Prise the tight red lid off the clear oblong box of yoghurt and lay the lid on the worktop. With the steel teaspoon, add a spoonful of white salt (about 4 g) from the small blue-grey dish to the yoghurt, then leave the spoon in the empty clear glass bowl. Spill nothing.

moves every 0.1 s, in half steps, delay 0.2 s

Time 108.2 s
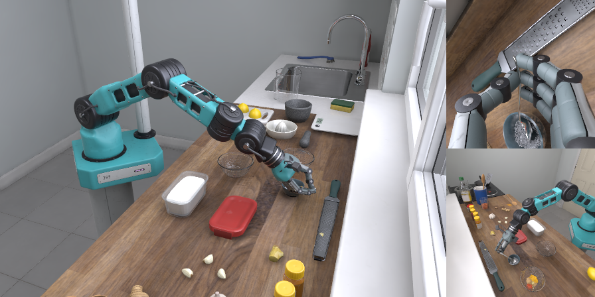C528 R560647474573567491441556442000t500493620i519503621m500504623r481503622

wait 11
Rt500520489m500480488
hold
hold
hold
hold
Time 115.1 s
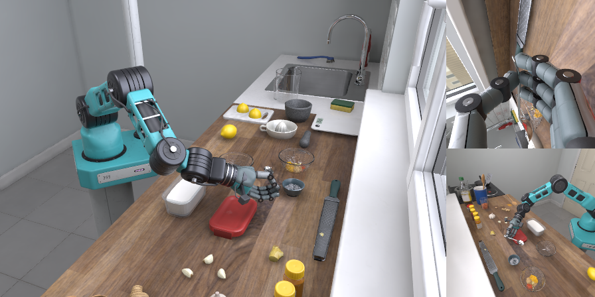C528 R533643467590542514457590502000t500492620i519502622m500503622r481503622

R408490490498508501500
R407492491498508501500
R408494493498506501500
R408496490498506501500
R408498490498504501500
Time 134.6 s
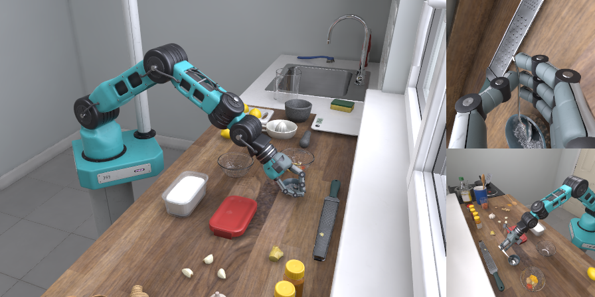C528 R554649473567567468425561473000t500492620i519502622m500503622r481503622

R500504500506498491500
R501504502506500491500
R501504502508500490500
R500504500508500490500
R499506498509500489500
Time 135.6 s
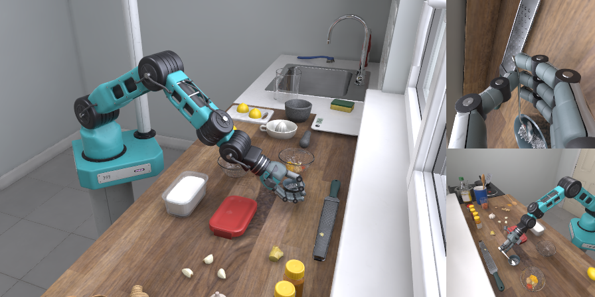C528 R554652473581555479442580485000t500492620i519502622m500503622r481503622

R497506492520496476500
R502502492519490482500
R505496489519486492500
R508492490519486499500
R507484488517486503500
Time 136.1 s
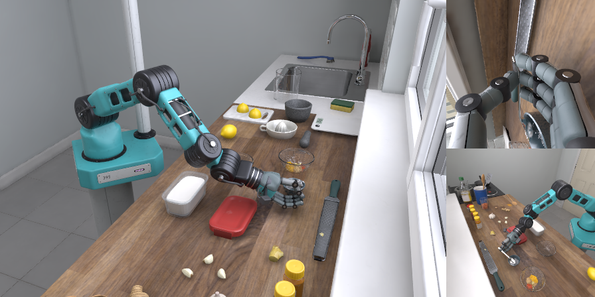C528 R554654471591541492459591499000t500492620i519502622m500503622r481503622

R505482489515486504500
R503488493509490503500
hold
hold
hold
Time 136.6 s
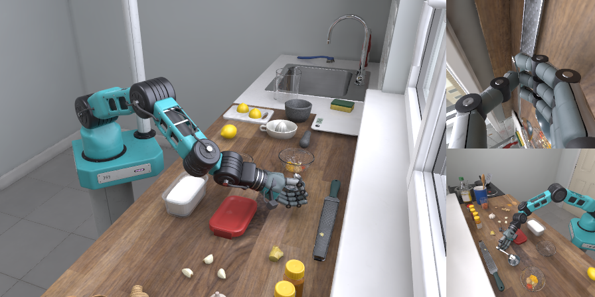C528 R555650470590543506457590506000t500492620i519502622m500503622r481503622

hold
hold
hold
R482492498
R463484496502500499500
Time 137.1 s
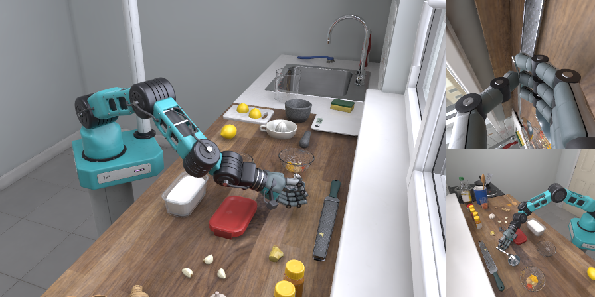C528 R555650469590543506457590506000t500492620i519502622m500503622r481503622

R442474493
R428474494502502499500
R416472490502502499500
R414478491
R412484492
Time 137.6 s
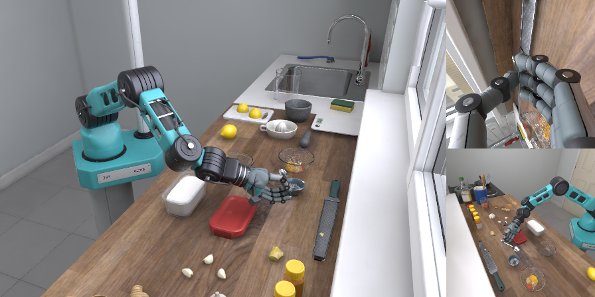C528 R541645468590542506458590507000t500492620i519502622m500503622r481503622

R413486494501500502500
R414488491
R412490492499500503500
R412492492
R412492492498502501500
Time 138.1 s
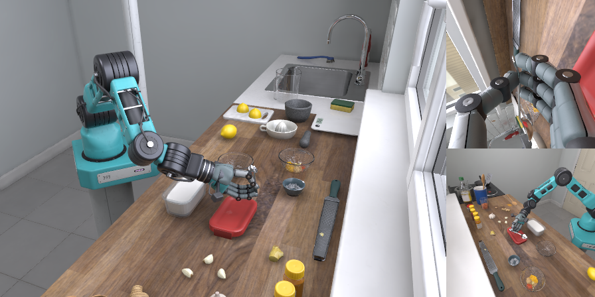C528 R518641465590543506457590508000t500492620i519502622m500503622r481503622

R411494490
R411496490497500499500
R411498490497500499500
R412500492497500502500i500491495
R412500492495500503500
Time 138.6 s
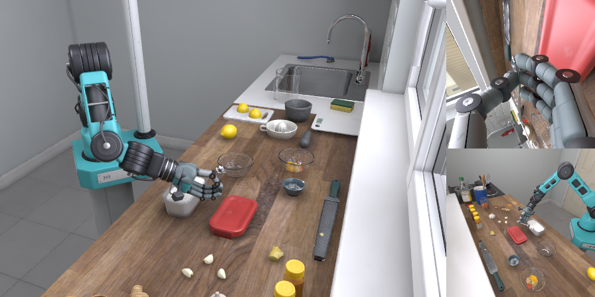C528 R495640463590543504457590506000t500492620i519502622m500503622r481503622

R415502493494500502500
R431502494
R451502495497500502500
R474502498
hold
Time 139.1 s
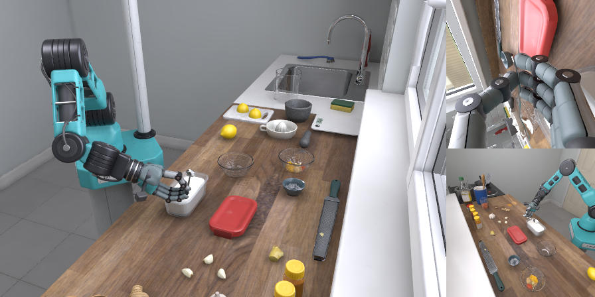C528 R474640461590544501456590503000t500492620i519502621m500503622r481503622

hold
hold
hold
R499500498
R500496500497500502500
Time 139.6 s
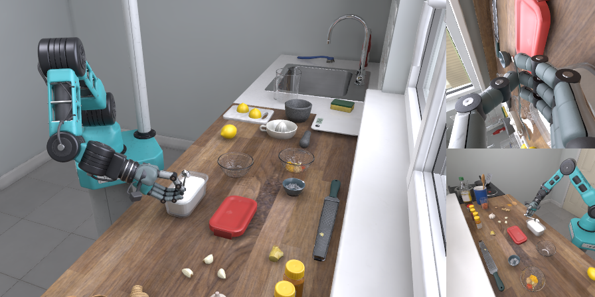C528 R472640461589545501455589502000t500492620i519502621m500503622r481503622

R501492502487500506500
R506486505476498511500
R507480507466496518500
R510476510461496524500
R512474511461498529500
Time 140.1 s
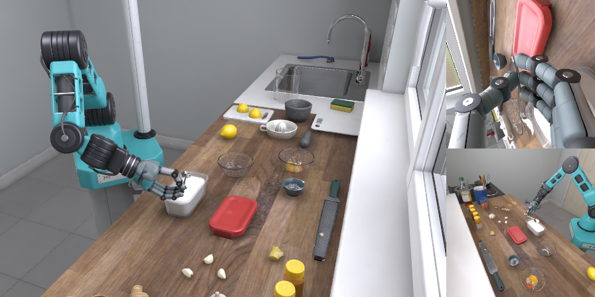C528 R473638461587550496450586491000t500492620i519502621m500503622r481503622

R516476513464498532500
R517476515466500535500
R518476516466500535500
R520478518466500535500
R521482520467500537500
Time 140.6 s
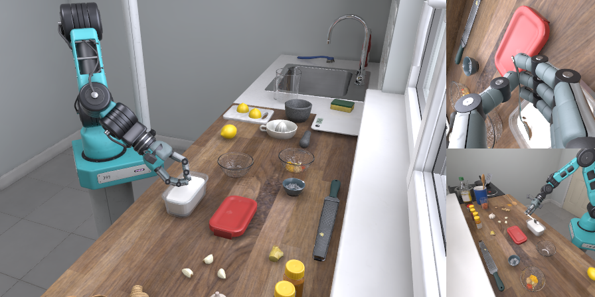C528 R476632464571567478430562464000t500492620i519502621m500503622r481503622

R522484521469502536500
R523486523469502536500
R525488522466500535500
R524490520469500533500
R518492516476500526500
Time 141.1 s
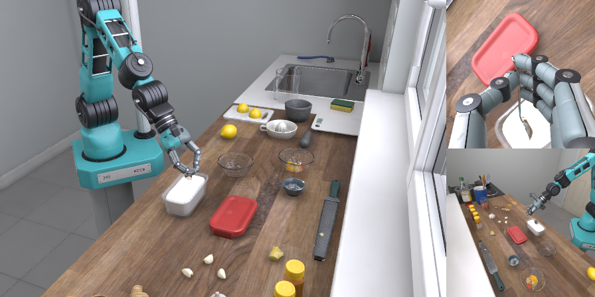C528 R481628469548576456416524451000t500492620i519502621m500503622r481503622

R511494512486502515500
hold
hold
R501502497498500501500
hold
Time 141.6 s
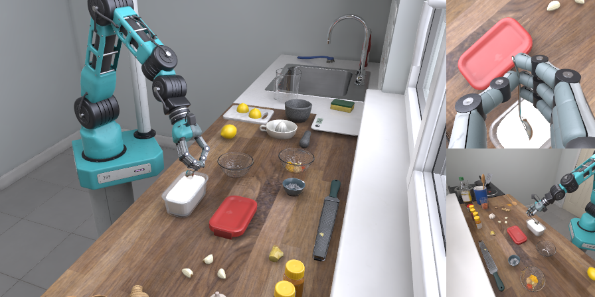C528 R484626472536575444414503449000t500492620i519502621m500503622r481503622

R500500500i500492496m500481488
hold
hold
hold
hold
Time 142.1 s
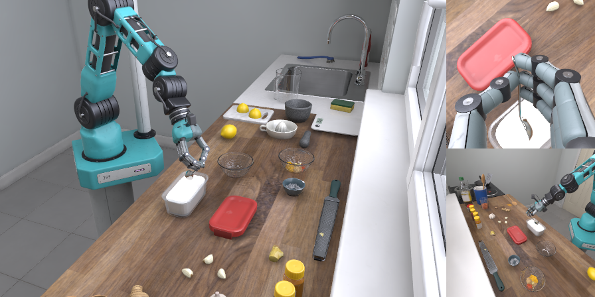C528 R484626472536575444414502449000t500492620i519502621m500503622r481503622

hold
hold
hold
hold
hold
